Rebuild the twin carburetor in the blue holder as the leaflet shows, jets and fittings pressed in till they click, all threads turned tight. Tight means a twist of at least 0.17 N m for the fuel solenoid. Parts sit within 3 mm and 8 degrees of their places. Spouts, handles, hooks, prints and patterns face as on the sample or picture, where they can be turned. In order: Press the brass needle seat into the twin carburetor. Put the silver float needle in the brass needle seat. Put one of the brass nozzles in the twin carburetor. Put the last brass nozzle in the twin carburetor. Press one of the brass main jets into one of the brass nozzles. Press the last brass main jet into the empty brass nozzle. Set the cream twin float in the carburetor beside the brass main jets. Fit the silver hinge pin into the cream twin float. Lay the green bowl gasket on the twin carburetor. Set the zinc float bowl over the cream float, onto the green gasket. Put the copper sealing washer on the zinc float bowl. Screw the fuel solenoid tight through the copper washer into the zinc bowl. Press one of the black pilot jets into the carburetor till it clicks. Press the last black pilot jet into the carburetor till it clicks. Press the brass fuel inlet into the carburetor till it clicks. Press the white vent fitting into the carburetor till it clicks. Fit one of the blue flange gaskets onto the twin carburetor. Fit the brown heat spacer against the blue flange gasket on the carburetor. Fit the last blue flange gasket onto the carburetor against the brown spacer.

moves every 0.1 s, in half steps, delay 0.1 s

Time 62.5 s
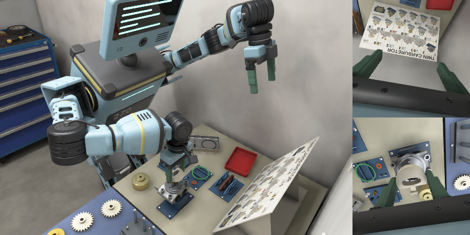C535 R503672410500600501433500426056e433609378 L568594430523595480567499574110e542581506

R498510498505502490500
R498510498506500492500
R498510498
R500512500502500498500
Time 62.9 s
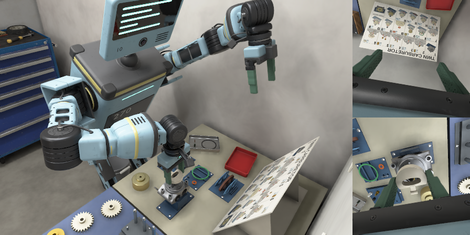C535 R502674409506600504432507427056e429611376 L568594429523595480567499574110e542581506

R500510500
R500506500
R502502502498500502500
R504502504496500504500e518490509
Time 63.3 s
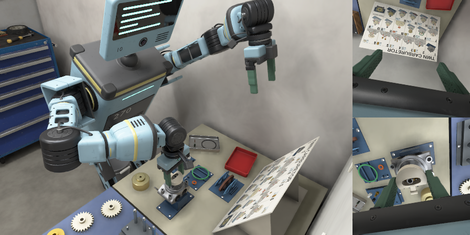C535 R502676409506600505432508427056e428612376 L568594429523595480567499574110e542581506

R504504504490500508500e525484513
R502508502487500513500
R500510500490500508500
R500500500504500496500
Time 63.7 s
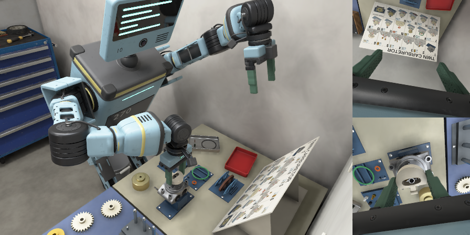C535 R503676410499600497432497426056e434609379 L568594430523595480567499574110e542582506

L500502498
hold
hold
L502500502
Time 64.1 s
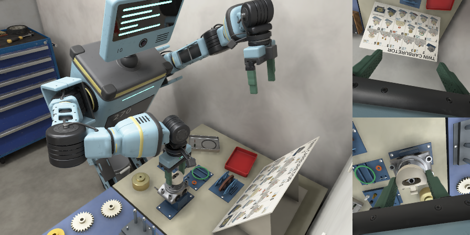C535 R503676410502600500432502426056e432610378 L568594429523595480567499574110e542582506

hold
hold
R500496500
R500492500
hold
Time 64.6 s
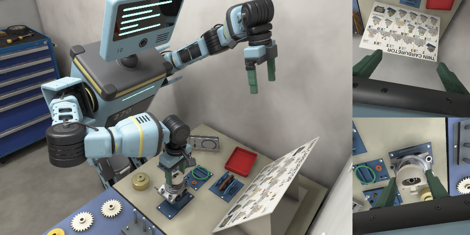C535 R503675410502600500432502426056e432610378 L568594430523595480567499574110e542582506

hold
hold
R500502498502500500500
R498504498506500496500
R498506498508500494500
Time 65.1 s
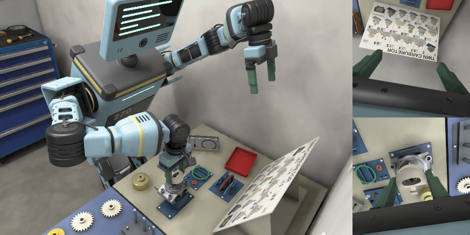C535 R503675410502600501432502426056e432610378 L568594430523595480567499574110e542582506

R498506498506500494500
R500504500502500498500
R502502502498500502500
R504504504494500506500
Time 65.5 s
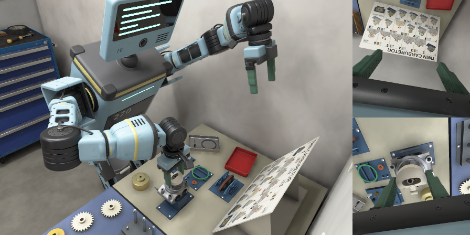C535 R502676409506600504432507427056e429612376 L568594429523595480567499574110e542582506

R504506504489500511500
R502510502487500513500
R500512498492500506500
R502500500504500496500
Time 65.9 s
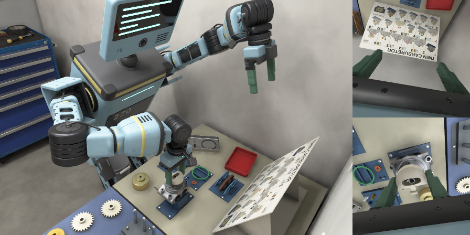C535 R503676410499600498432498426056e434610379 L568594430523595480567499574110e542582506

hold
R500500500502500498500
hold
hold
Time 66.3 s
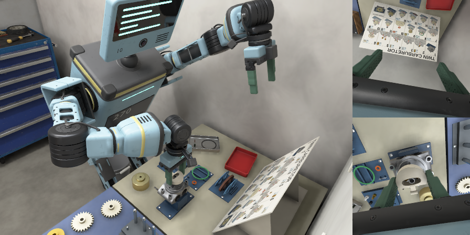C535 R503676410501600499432500426056e433610378 L568594429523595480567499574110e542582506

hold
R500496500
R500492500
hold
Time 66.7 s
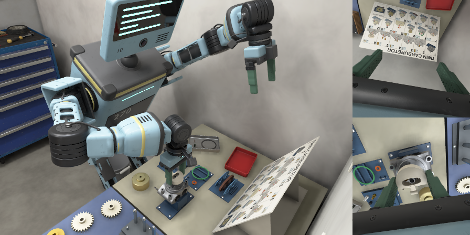C535 R503675410501600499432500426056e433610378 L568594429523595480567499574110e542582506

hold
hold
R500502498502500498500
R498504496508500492500
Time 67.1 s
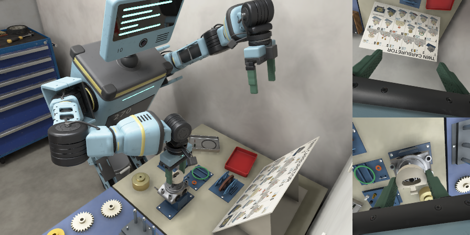C535 R503675410501600500432501426056e433610378 L568594430523595480567499574110e542582506

R498504496509500490500
R498504496508500494500
R500504500502500498500
R502504502496500502500
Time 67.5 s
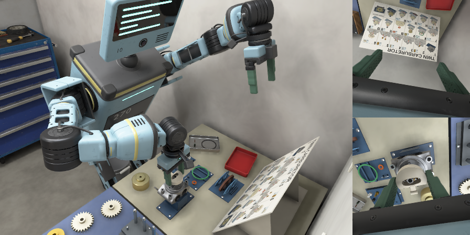C535 R502676409506600505433508427056e429612376 L568594430523595480567499574110e542582506

R504504504492500506500
R504506502489500511500
R502510502489500511500
R500510498
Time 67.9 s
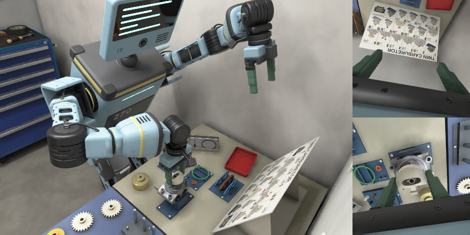C535 R503676410501600498432499426056e432611378 L568594430523595480567499574110e542582506

R500500500502500498500
hold
hold
hold
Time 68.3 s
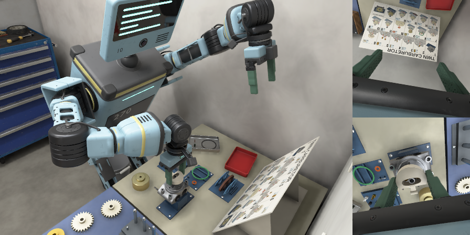C535 R503676410501600498432499426056e433610378 L568594429523595480567499574110e542582506

hold
hold
R500496500
R500494500
R502494500
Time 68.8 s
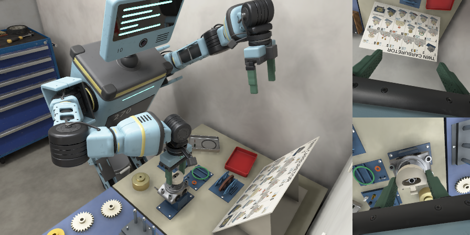C535 R503675410501600498432499426056e433610378 L568594429523595480567499574110e542582506

hold
hold
R500500498
R498502498506500494500
R496504498511500489500
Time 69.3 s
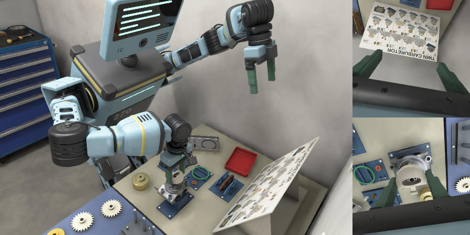C535 R503675410501600499432500426056e432610378 L568594430523595480567499574110e542582506

R496504498510500492500
R498504500
R502504502
R504502504496500504500
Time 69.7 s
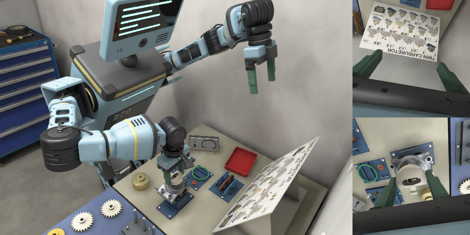C535 R502676409506600504433507427056e429612376 L568594429523595480567499574110e542582506

R504504504490500508500
R502506502487500513500
R500508500490500508500
R498508498498500502500
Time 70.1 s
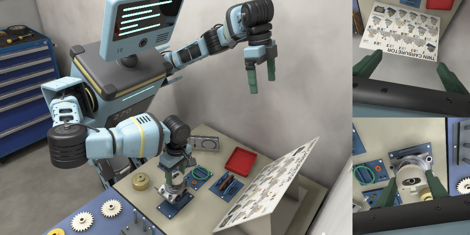C535 R503676410500600498432499426056e434611378 L568594429523595480567499574110e542582506

R498510496506500496500
R498508496510500492500
R498506498508500492500
R500506498
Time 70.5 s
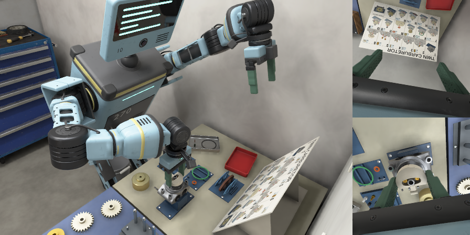C535 R502678410503600501432503426056e431613377 L568594430523595480567499574110e542582506

R500506500
R502506502498500502500
R502504502496500504500
R500504500496500504500
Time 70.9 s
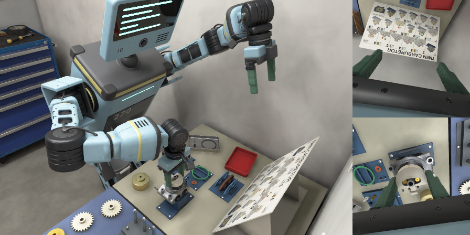C535 R503679410503600501432503426056e432613377 L568594429523595480567499574110e542582506

R500506498
R500510498
R500510500
R500510500500500500510
